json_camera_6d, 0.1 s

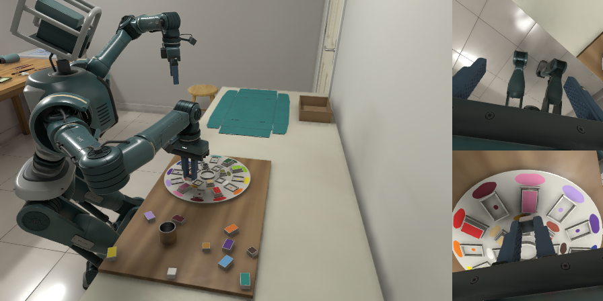R -111 75 983, -2 88 48, -91 -22 36, 18. L -207 -295 1264, -1 87 49, 24 47 -85, 110. Base. Camera 607, 1 -87 -48
{"right": {"position": [-0.111, 0.075, 0.983], "rotation": [-0.425, 0.429, -0.797, -0.905, -0.220, 0.364], "gripper": 0.018}, "left": {"position": [-0.207, -0.295, 1.264], "rotation": [0.970, -0.113, 0.213, 0.241, 0.472, -0.848], "gripper": 0.110}, "base": [0.000, 0.000, 0.000]}

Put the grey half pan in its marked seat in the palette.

{"right": {"position": [-0.076, 0.053, 1.023], "rotation": [-0.479, 0.419, -0.771, -0.878, -0.236, 0.417], "gripper": 0.014}, "left": {"position": [-0.207, -0.295, 1.264], "rotation": [0.970, -0.112, 0.213, 0.241, 0.471, -0.848], "gripper": 0.110}, "base": [0.000, 0.000, 0.000]}
